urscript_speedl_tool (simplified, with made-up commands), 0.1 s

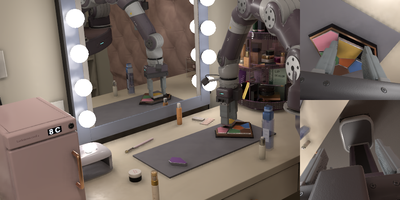R 560 355 1305, 0 100 0, 99 0 -13, 94. L 244 591 1490, 0 100 0, 63 0 78, 47. Base. Camera 640, -2 32 95, 100 7 0

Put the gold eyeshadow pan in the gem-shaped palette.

right: speedl(in_tool([0.000, 0.000, 0.000, 0.00, 0.00, 0.00]), a=5)
right: rq_move(0)
left: speedl(in_tool([0.009, -0.002, 0.021, 0.00, 0.00, 0.00]), a=5)
left: rq_move(137)
set_base([0.000, 0.000, 0.00])
